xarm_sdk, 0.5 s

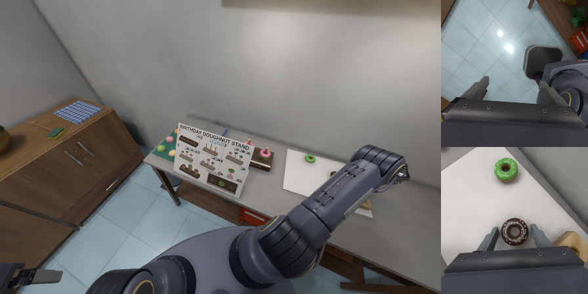R 268 -736 830, 47 17 -87, 34 -94 0, 69. L 141 400 1086, 0 0 -100, 0 -100 0, 110. Base. Camera 45 -22 1530, 63 -17 -75, -26 -96 0
right.set_servo_cartesian([268.2, -736.5, 829.7, -179.9, -30.0, 19.5])
right.set_gripper_position(536)
left.set_servo_cartesian([140.6, 400.0, 1086.5, -179.9, 0.1, 0.0])
left.set_gripper_position(850)
base.move(0.0, 0.0, 0.0)

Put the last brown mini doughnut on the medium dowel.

right.set_servo_cartesian([267.8, -735.7, 829.0, -179.9, -29.9, 19.5])
right.set_gripper_position(417)
base.move(0.0, 0.1, 0.0)
